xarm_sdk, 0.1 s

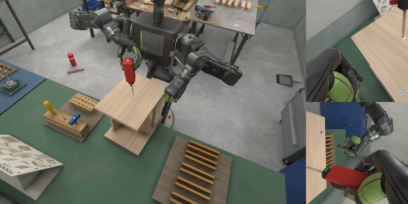R 489 67 1298, 63 34 -70, -48 88 -1, 35, tips 28 22 124, 20 72 126, 4 71 126, -13 70 121, -28 68 109. L 456 246 1153, -4 -21 -98, -98 21 -1, 0, tips 21 -44 80, 18 -48 125, 7 -44 74, -10 -40 67, -22 -39 59. Base. Camera 995 379 1778, -60 -22 -77, -41 91 6
right.set_servo_cartesian([489.2, 66.6, 1297.6, -179.3, 45.8, -150.5])
right.set_gripper_position(306)
right.move_thumb(27.8, 21.9, 124.0)
right.move_index(20.2, 72.0, 125.6)
right.move_middle(4.0, 71.0, 125.9)
right.move_ring(-13.2, 69.5, 121.5)
right.move_little(-28.2, 68.0, 108.9)
left.set_servo_cartesian([455.7, 245.7, 1152.9, -179.7, -12.4, -102.2])
left.set_gripper_position(0)
left.move_thumb(20.7, -44.0, 80.2)
left.move_index(17.5, -47.8, 124.5)
left.move_middle(6.6, -43.9, 74.2)
left.move_ring(-10.1, -39.8, 66.5)
left.move_little(-22.1, -38.9, 59.4)
base.move(0.0, 0.0, 0.0)

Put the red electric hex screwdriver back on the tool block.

right.set_servo_cartesian([488.6, 67.0, 1297.6, -179.2, 45.8, -150.5])
right.set_gripper_position(174)
right.move_thumb(20.4, 58.0, 110.9)
right.move_index(20.0, 50.2, 119.6)
right.move_middle(4.8, 59.8, 121.8)
right.move_ring(-12.5, 65.0, 120.5)
right.move_little(-27.6, 66.8, 108.7)
left.set_servo_cartesian([454.9, 245.7, 1153.4, -179.6, -12.4, -102.2])
left.move_thumb(20.9, -44.8, 80.7)
left.move_index(16.8, -48.4, 124.1)
left.move_middle(6.6, -43.9, 74.1)
left.move_ring(-10.2, -39.8, 66.4)
left.move_little(-21.9, -39.0, 59.8)
